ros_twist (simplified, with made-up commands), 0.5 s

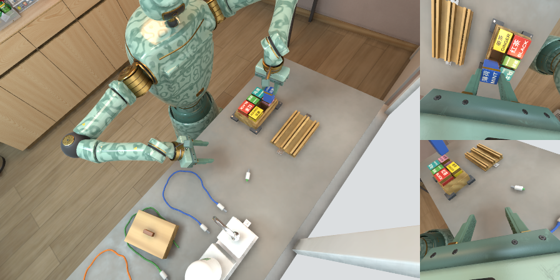R 470 -256 102, 41 63 -67, 84 -54 1, 66. L 516 86 163, 0 0 -100, -100 -10 0, 37. Base. Camera 792 -409 870, -40 23 -89, 74 65 -17

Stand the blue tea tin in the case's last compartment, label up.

right_twist: {linear: {x: 0.014, y: -0.239, z: -0.004}, angular: {x: 0.02, y: -0.03, z: -0.41}}
right_gripper: {position: 0.066}
left_twist: {linear: {x: -0.020, y: -0.030, z: -0.018}, angular: {x: 0.00, y: 0.01, z: -0.14}}
left_gripper: {position: 0.030}
cmd_vel: {linear: {x: 0.000, y: 0.000}, angular: {z: 0.000}}
